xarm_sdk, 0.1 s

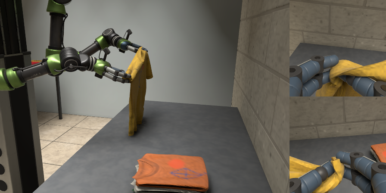R 502 -54 1083, 94 0 -34, 0 -100 0, 0, tips 0 -7 143, 12 6 145, -12 7 145. L 503 274 1157, 94 0 -34, 0 -100 0, 0, tips 0 4 141, 12 -7 144, -12 -8 144. Base. Camera 771 -998 1268, -20 95 -26, 98 21 1
right.set_servo_cartesian([502.0, -54.4, 1083.2, -179.5, -70.4, -0.4])
right.set_gripper_position(0)
right.move_thumb(0.0, -7.2, 143.0)
right.move_index(11.5, 6.1, 144.7)
right.move_middle(-11.5, 6.8, 145.3)
left.set_servo_cartesian([502.5, 274.1, 1156.5, -179.8, -70.2, 0.0])
left.set_gripper_position(0)
left.move_thumb(0.0, 3.9, 140.8)
left.move_index(11.5, -7.4, 144.0)
left.move_middle(-11.5, -8.1, 144.0)
base.move(0.0, 0.0, 0.0)

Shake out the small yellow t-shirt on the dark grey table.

right.set_servo_cartesian([528.1, -54.4, 1054.1, -179.4, -68.0, -0.5])
right.move_thumb(0.0, 8.6, 134.6)
right.move_index(11.5, -5.4, 139.4)
right.move_middle(-11.5, -7.1, 139.1)
left.set_servo_cartesian([528.5, 274.5, 1126.7, -179.7, -67.8, -0.1])
left.move_thumb(0.0, -7.7, 134.7)
left.move_index(11.5, 3.2, 139.1)
left.move_middle(-11.5, 2.9, 139.1)
